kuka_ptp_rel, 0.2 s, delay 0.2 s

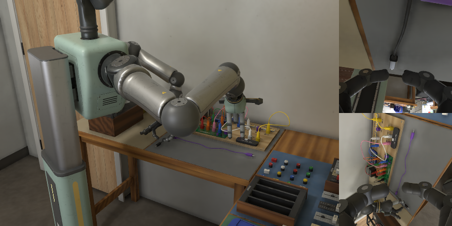R joints 110 101 -103 129 -53 8 -102, 478 -349 283, 55 44 -71, -48 -52 -70, 16, tips 0 -18 129, 23 102 130, 0 16 131, -23 102 129. L joints 78 21 -108 88 -70 22 -88, 375 55 20, -52 -17 -84, 42 -91 -7, 17, tips 0 18 129, 23 -102 129, 0 -16 131, -23 -98 133. Torso joints 779. Base. Camera -449 -1267 849, 51 76 -40, 82 -56 -3

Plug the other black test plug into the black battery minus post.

R: GRIP(15.5)
L: PTP_REL {A1 -0.30, A2 -0.19, A3 -0.35, A4 -0.18, A5 0.14, A6 -0.19, A7 -0.56}
L: GRIP(17.1)
